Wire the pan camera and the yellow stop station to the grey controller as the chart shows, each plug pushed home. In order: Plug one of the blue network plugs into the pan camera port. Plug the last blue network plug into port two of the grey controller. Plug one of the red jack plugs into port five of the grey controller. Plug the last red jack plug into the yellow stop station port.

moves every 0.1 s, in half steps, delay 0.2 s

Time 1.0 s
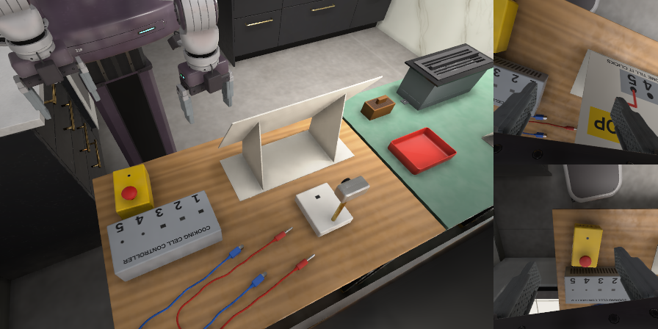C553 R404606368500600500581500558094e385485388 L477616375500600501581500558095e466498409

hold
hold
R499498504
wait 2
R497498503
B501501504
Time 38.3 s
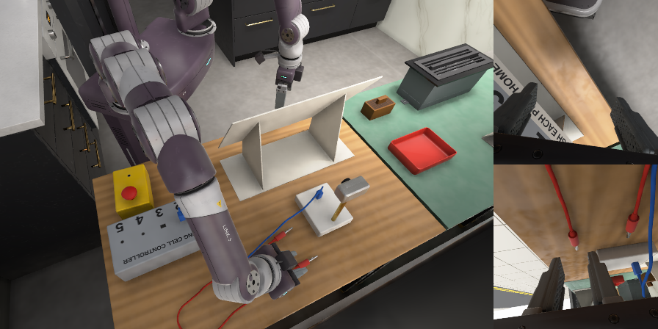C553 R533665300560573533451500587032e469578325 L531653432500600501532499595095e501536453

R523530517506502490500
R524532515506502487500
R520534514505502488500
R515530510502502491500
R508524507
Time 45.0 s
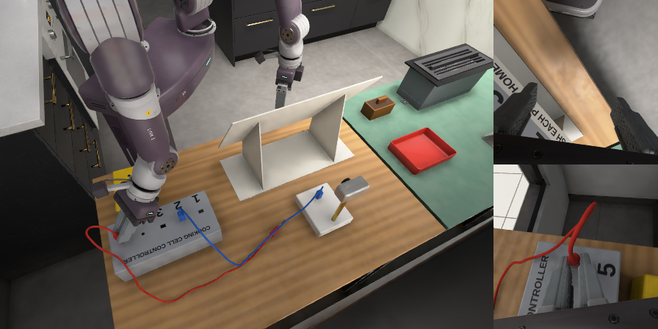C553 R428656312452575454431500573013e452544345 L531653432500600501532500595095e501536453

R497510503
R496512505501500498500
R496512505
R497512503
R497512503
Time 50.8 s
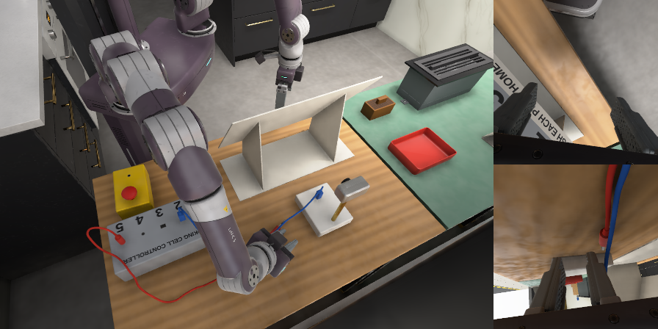C553 R529671319554565554429500571029e471584326 L531653432500600501532499595095e501536453

R474498528
R476498525
R485498514
R495498506
hold
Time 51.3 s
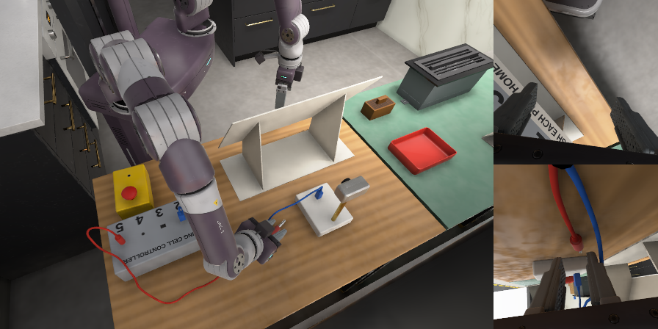C553 R523672325554564554429500571029e469578327 L531653432500600501532499595095e501536453

hold
hold
hold
R497506503
R496514505
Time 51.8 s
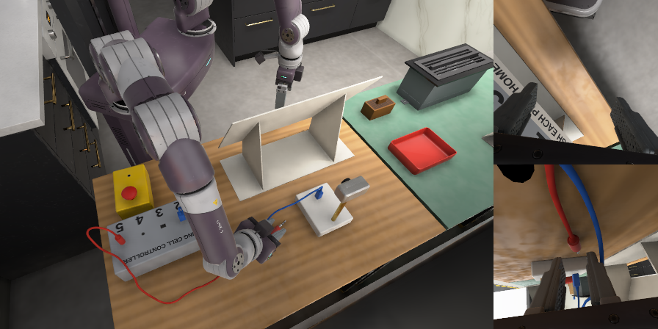C553 R523672326554564555429500570029e469578327 L531653432500600501532499595095e501536453

R496518505
R499518504
R499516504
R499510502
R499504502
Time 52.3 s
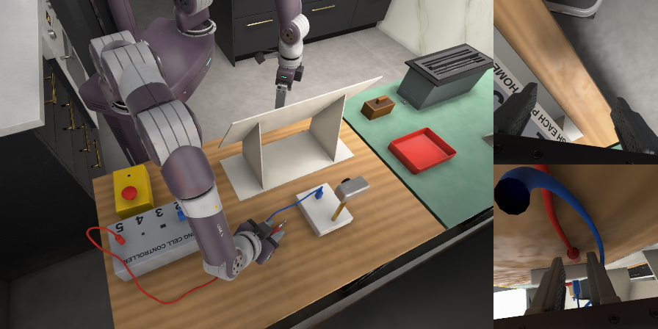C553 R522676326554564555429500570029e469582326 L531653432500600501532499595095e501536453

hold
hold
R497498503500500500471
hold
hold
hold
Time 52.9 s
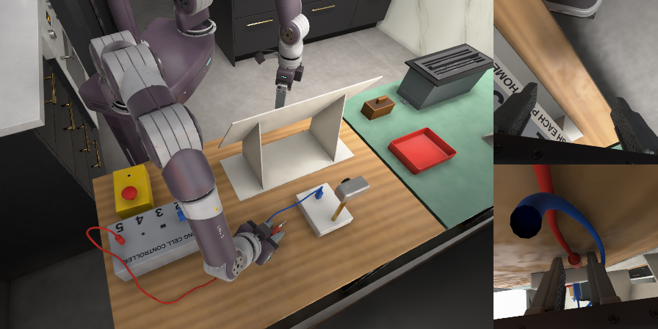C553 R522677326554564555429500570017e469583326 L531653432500600501532499595095e501536453

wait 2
R512492486
R524486465
R534478445
R534470429497504500500
R523458415489508501500
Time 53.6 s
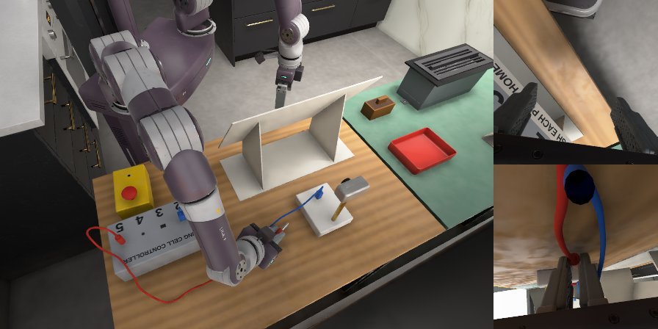C553 R524676324554564555429500570013e470585326 L531653432500600501532499595095e501536453

R506448407477514502500
R478438412468520507500
R451432422461524512500
R437432433457524513500
R426432439456524515500
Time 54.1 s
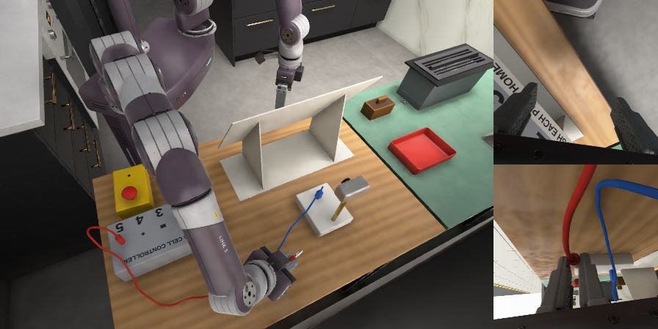C553 R528665300557572540436508576013e467581324 L531653432500600501532499595095e501536453

R415434448456524518500
R409436459458524522500
R401440474458524525500
R395444487458524525500
R391450501459522526500
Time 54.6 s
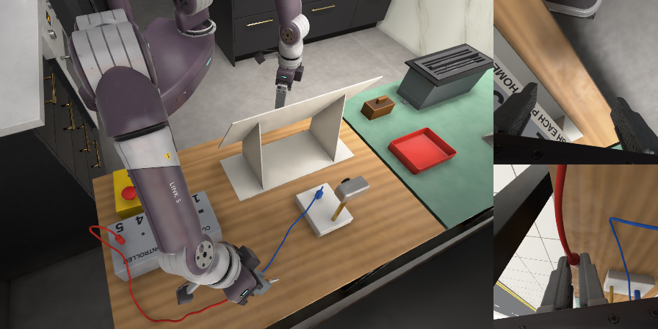C553 R511649285552585501450530582013e456550332 L531653432500600501532499595095e501536453

R390456514461522527500
R386462526461524530500
R387468537463526531500
R389472550464526533500
R394476562466526534500
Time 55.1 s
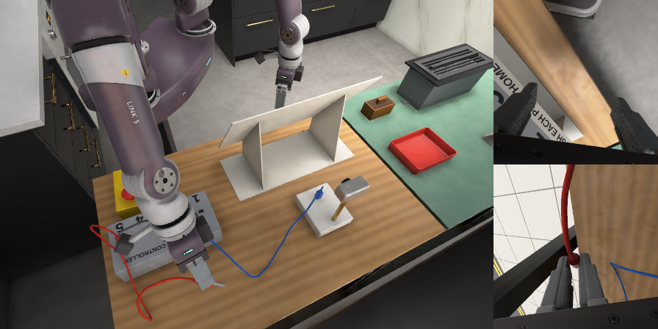C553 R480635284526586455460552575013e446532350 L531653432500600501532499595095e501536453

R402480574470526535500e496482557
R410486586476528535500e509482542 Le501498498
R420494597491530535500e517482530 Le499500502
R429502608510530532500
R438508613523530525500
